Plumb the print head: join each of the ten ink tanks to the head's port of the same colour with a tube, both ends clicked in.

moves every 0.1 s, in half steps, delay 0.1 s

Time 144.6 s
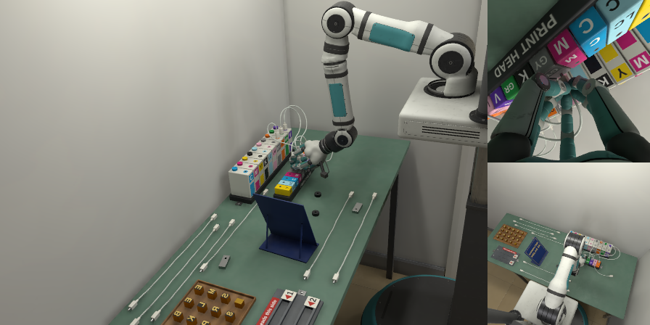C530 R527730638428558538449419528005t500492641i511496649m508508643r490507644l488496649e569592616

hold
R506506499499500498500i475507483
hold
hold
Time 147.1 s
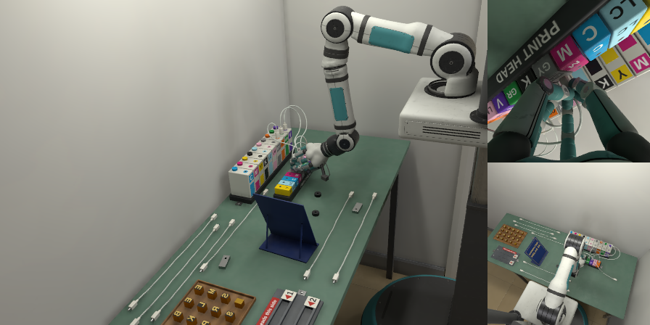C530 R528732637428558538450418528001t500500637i511498650m508509644r491509644l488498649e568594616

R494492505t500499501i470509479m487485487r514485487l527508479
R496494504t500490506i491503490m496498497r505498497l509503491
Rt500484509i506498495m503507502r498508502l496499497
R496496504500500500500t500482510i508498496m504509503r497510503l494498498
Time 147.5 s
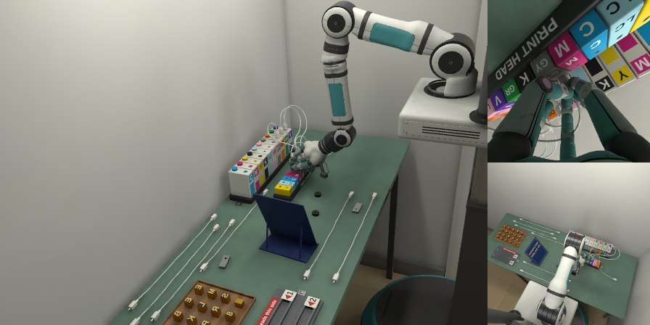C530 R527731638429560537447420529000t500498637i511496650m507507644r491507644l488496649e569592616

R497496504t500483509i507498497m504510504r497511504l494499499
R501494502t500489505i504499500m503509503r498509503l496499500
R512490496t500493503m501503501r499502501l499500500
R524480490t500495501i502500501r499500500l498499501
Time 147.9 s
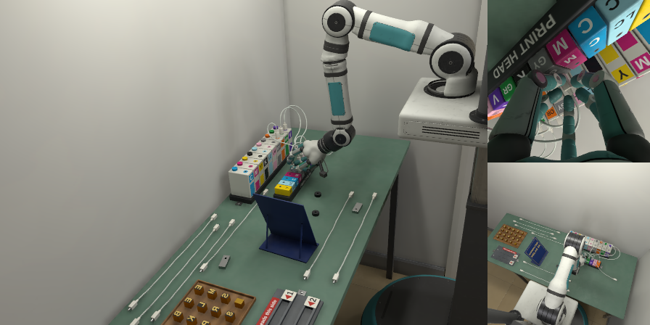C530 R526731638430560537447420529026t500478648i518494646m512516647r488517647l482494646e569591616

R539466480t500500498i502499500m501500499r499500499l497499500
R548460476t500503497i502499500
R532474484
R512492496t500502499
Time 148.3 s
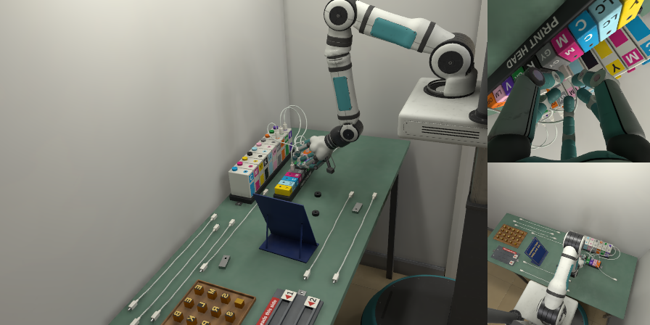C530 R534724634430560537447420529028t500476647i520493646m512517646r488517646l480493646e571585614

hold
hold
R503472501497506504500
R504446503492514506500
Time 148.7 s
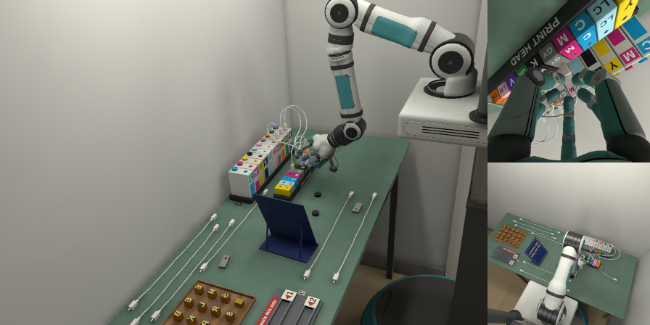C530 R535723633430560537447420529028t500478646i521493646m513518646r487518646l479493646e571584614

R505438502487520511500
R505442502484526513500
R504444503485528514500
R503448501486528516500
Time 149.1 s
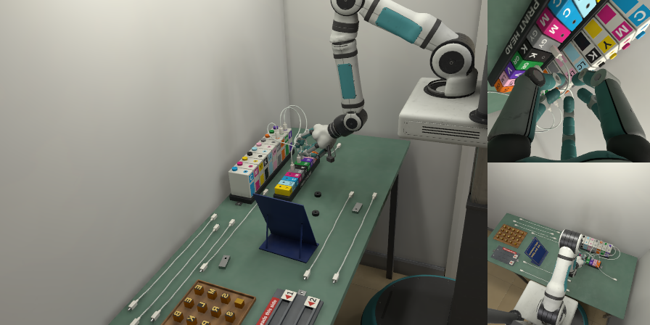C530 R536713634431559541456420541028t500478646i521493646m513518646r487518646l479493646e576572609

R503450501484526517500
R504452503484526517500
R504454504484526517500
R504456504484526517500
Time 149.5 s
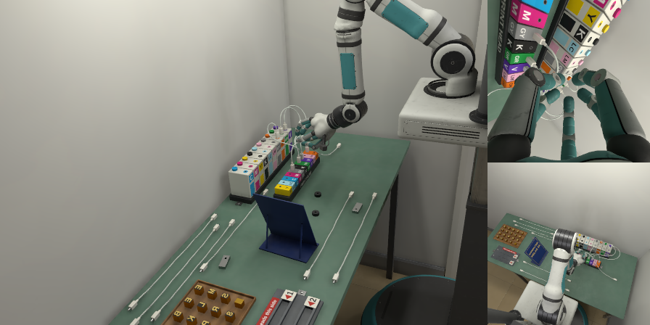C530 R536701634433556548476422558028t500478646i521493646m513518646r487518646l479493646e580563603

R504458504485526519500
R505460506485526519500
R506462508485524519500
R509464509485524519500
